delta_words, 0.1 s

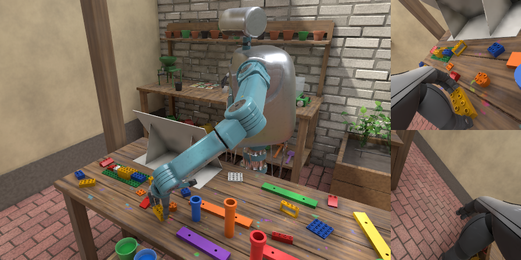R 244 438 1779, 0 100 0, -95 0 32, 96, tips 15 -12 123, 21 106 124, 4 106 125. L -134 601 694, 0 100 0, 56 0 -83, 57, tips 15 -12 124, 24 -84 125, 7 -84 125. Base. Camera 654, -1 40 92, 100 2 0

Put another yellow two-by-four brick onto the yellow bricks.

R right 0t500500500 L left 15 up 38 away 25 ccw 3 close 15t504459488i498522497m499522495 B500500500
